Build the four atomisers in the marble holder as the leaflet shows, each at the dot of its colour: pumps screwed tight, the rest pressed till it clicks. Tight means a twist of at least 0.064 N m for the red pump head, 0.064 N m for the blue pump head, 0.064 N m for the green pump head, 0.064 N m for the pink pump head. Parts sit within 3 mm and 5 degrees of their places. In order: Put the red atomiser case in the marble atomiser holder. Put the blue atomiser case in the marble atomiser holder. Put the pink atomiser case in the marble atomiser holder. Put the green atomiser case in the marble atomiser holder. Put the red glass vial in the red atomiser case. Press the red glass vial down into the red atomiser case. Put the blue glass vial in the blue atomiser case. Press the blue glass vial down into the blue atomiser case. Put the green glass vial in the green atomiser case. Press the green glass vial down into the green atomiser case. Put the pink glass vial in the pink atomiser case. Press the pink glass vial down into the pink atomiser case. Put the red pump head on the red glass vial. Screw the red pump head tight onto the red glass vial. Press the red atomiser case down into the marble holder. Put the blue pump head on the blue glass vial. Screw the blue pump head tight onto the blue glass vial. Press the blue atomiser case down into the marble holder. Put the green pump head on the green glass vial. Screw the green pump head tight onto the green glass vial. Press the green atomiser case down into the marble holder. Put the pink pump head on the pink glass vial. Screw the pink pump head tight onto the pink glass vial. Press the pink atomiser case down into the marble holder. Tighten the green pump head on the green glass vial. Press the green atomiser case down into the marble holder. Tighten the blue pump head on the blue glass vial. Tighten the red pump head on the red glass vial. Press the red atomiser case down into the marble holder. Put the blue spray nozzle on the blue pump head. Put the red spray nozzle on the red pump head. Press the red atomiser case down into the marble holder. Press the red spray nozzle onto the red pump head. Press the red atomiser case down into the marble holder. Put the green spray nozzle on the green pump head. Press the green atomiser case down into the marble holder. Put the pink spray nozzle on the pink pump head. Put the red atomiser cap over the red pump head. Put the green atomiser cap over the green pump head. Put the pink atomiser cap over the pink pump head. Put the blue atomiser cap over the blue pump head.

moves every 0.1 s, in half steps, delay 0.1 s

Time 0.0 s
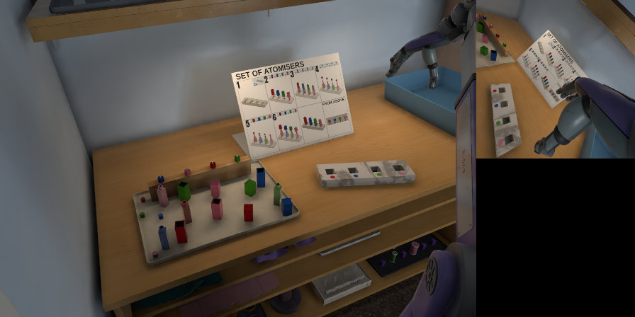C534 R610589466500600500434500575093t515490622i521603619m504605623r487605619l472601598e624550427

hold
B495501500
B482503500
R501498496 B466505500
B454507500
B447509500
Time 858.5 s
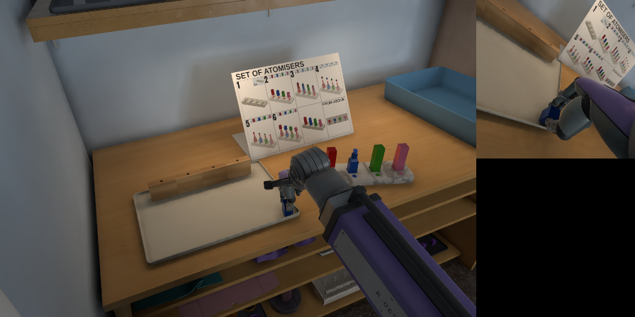C534 R525654421500600500488500599019t514528622i524561623m506563623r491529571l484531561e542609371

R502488501r500499496l500500497
R502468501
R506440502r500500496
R512416508500502500500
R526400518500504500500
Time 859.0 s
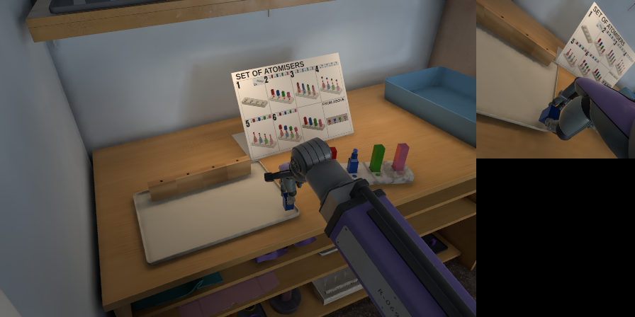C534 R525646421500600500488500599019t514528622i524561623m506563623r492528567l483531557e542605372

R542398529500504500500r500500497
R560408538500504500500
R574420547500504500500
R584438554500504500500
R591454560500504500500
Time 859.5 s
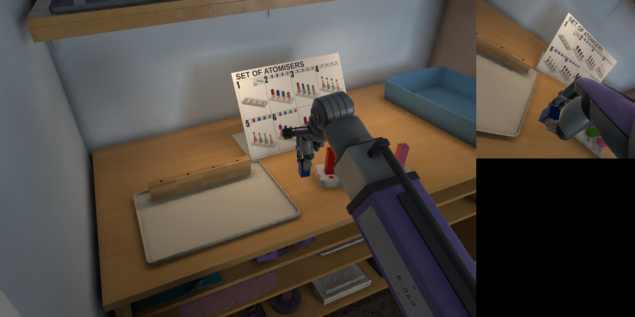C534 R538624430500600500492500600019t514528622i524561623m506563623r492528565l483531557e549586379

R594474563500506500500
R598486564
R600496565500504500500
R600502565500504500500
R596510564501506498500
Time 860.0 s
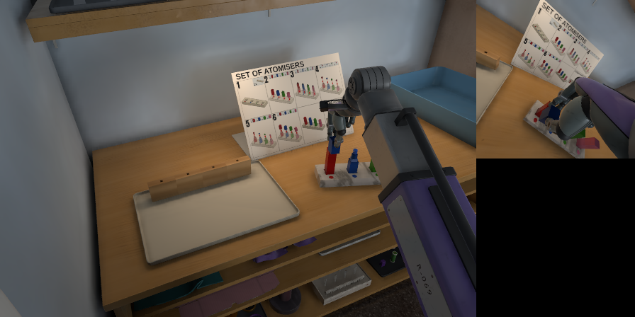C534 R561620446499600499495501600019t514528622i524561623m506563623r492528565l483531557e567580394

R593518561
R577524550502504499500
R554530535
R528524519
hold
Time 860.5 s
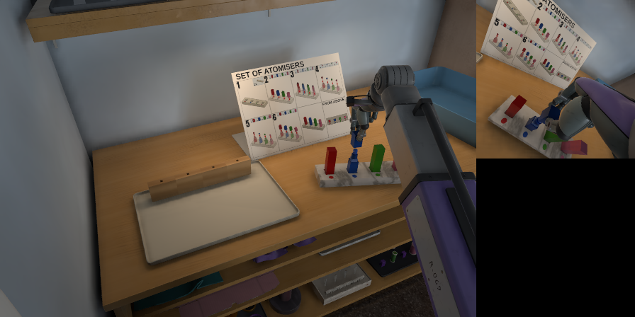C534 R579625458500600500498500600019t514528622i524561623m506563623r492528565l483531557e582583407

R504502501
R501498498
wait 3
R498498499
hold
R499498498
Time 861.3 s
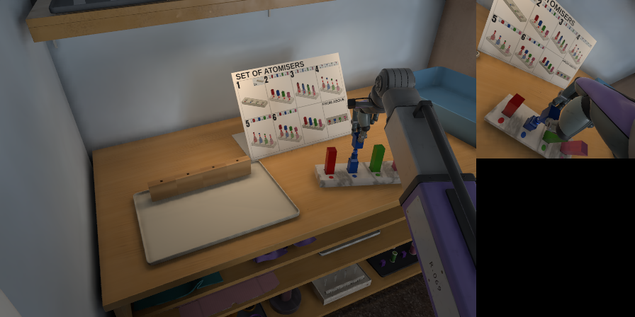C534 R579626458500600500498500600019t514528622i524561623m506563623r492528565l483531557e583585407

hold
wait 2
R500498500500502500500
R500498500499508502500
R500500500497512503500i498487496m500490496
R500502500496516505500
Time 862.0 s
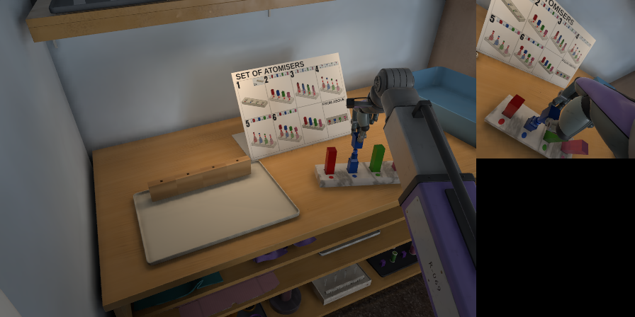C534 R579626458499600500501500600019t514528622i524561623m506563623r492528565l483531557e583585407

R500502500496516505500
R501504498
R501508498
R501512498
R498512499
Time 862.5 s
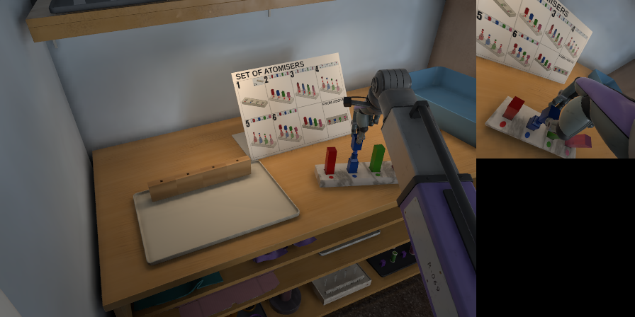C534 R579627458496600498509502600019t514528622i524561623m506563623r492528565l483531557e582585408

R498510499
R500510500
R501512498
R501512498
R501512498
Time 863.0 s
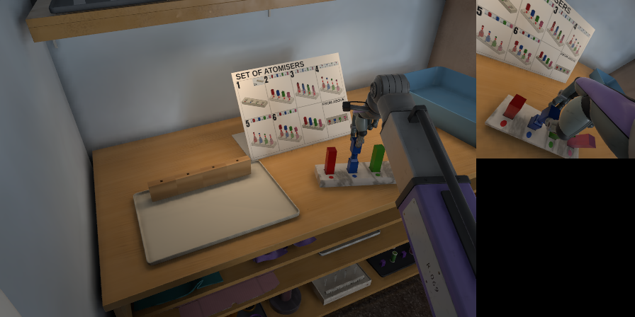C534 R579631458496600498509502600019t514528622i524561623m506563623r492528565l483531557e582588408

R501510498
R501512498
R500512500
R500512500
R500510500
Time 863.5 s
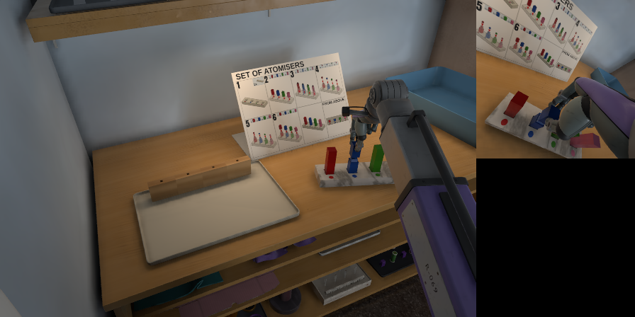C534 R579634458496600498509502600019t514528622i524561623m506563623r492528565l483531557e582591408

R501510498
R501510498
R501512498
R500508500
R500506500
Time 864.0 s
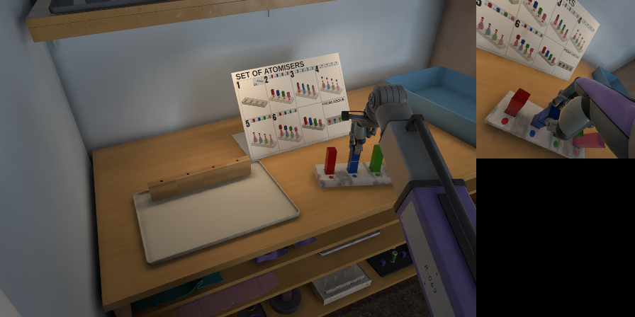C534 R579637458496600498509502600019t514528622i524561623m506563623r492528565l483531557e582594407

hold
R501502498
hold
hold
R500498500
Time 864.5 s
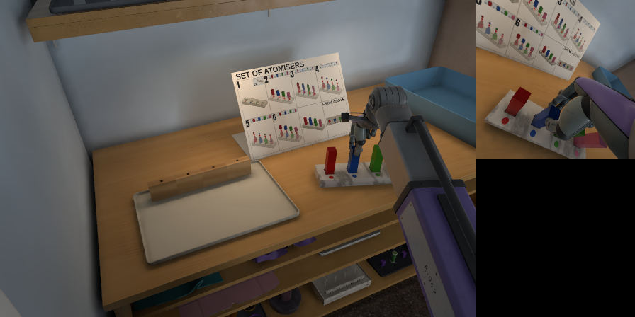C534 R579638458496600498509502600019t514528622i524561623m506563623r492528565l483531557e582594407

hold
hold
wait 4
R501502498
R501504498
R501506498
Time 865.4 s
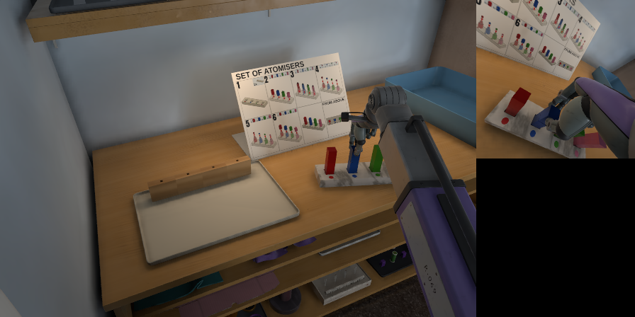C534 R579638458496600498509502600019t514528622i524561623m506563623r492528565l483531557e582594407

R500508500
R500510500
R500510500
R500512500i497486496m500491497
R500514500
hold
R500500500
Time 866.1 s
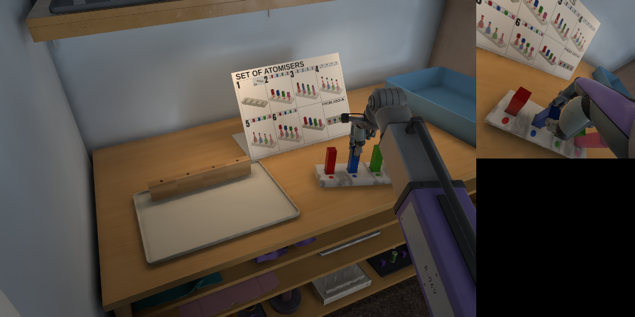C534 R579638458496600498509502600018t514528622i523560622m507562623r492528565l483531557e582595407

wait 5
R500498500
R500496500
hold
R501496498
hold
hold
hold
Rt502513496i499494498m500496498r500500499
Rt500501500i500501500m500501500r500500501l500500501
Rt500499500r499500500l500500499
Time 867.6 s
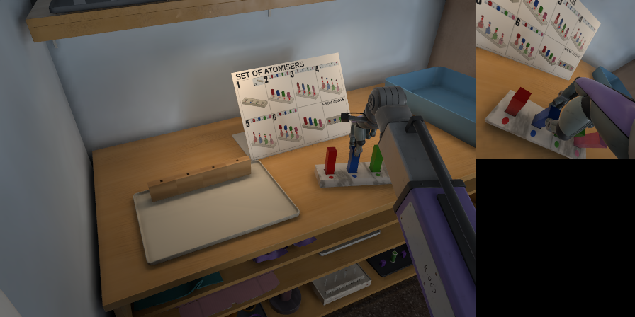C534 R579638458496600498509502600019t514528622i523561623m507562623r492528565l483531557e582594407

Rt500499500r500500499l500500499
Rt500499500i499500500m500501500r500500499l501500500
Rl500500501
Rt500496499i500505500m500505499r500500501
Rt501494499i501510500m500508499r500501505l500499505
Rt501492499i501512500m500511500r500501505l500501507
Rt501496500i501509500r500501504l499501510
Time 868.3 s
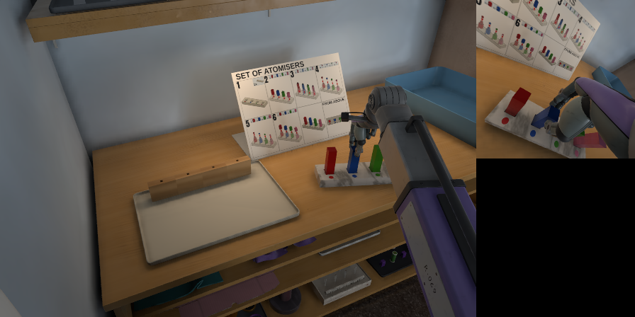C534 R579637458496600498509502600030t514522622i523567623m507569622r492528567l483531557e582594407

Rm499504500r500501503
Rr500501503
R500488500t500501500r500501503
R500472500r499501503l500501502
R501450498r499501503l500501502
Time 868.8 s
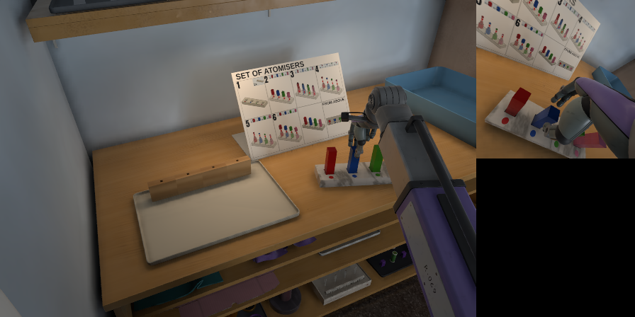C534 R579637458496600498509502600043t515518622i524576623m506576623r492530574l482531567e582594407

R504428495r500501503l500501502
R507414490
R513410483r500500501l501500501
R516426480l501500502
R519448478
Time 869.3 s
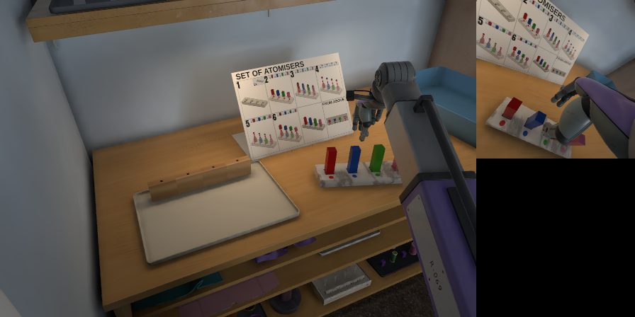C534 R580621457496600498509502600042t515519622i524576623m506576623r492531578l482532569e583580407

R515474484
R509490490
hold
hold
hold
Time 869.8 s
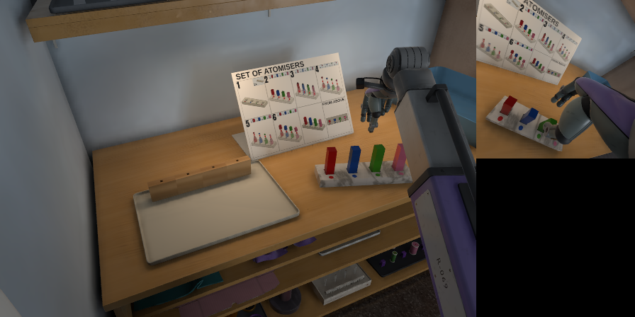C534 R583614454496600498509502600042t515519622i524576623m506576622r491531579l482532570e585574404

hold
hold
hold
hold
hold
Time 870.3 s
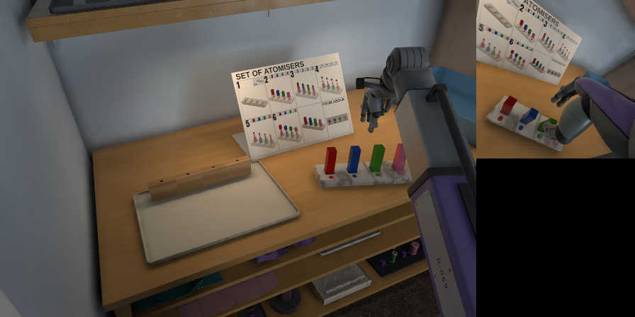C534 R583614454496600498509502600042t515519622i524576623m506576622r491531579l482532570e585574404

hold
hold
hold
hold
hold
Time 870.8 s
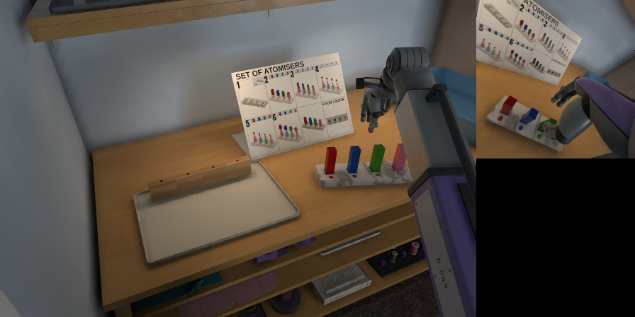C534 R583614454496600498509502600042t515519622i524576623m506576622r491531579l482532570e585574404

done
